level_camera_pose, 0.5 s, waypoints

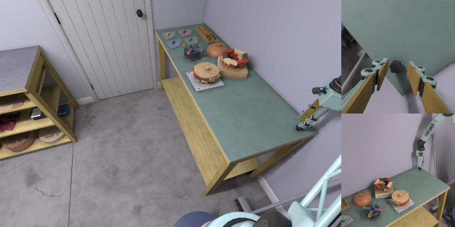R 730 716 517, -2 100 1, 45 0 89, 50. Base. Camera 795, 0 78 62, 100 0 0
R683679379498600501545500589050 B500500500

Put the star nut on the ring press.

R685682377500600500547500588050
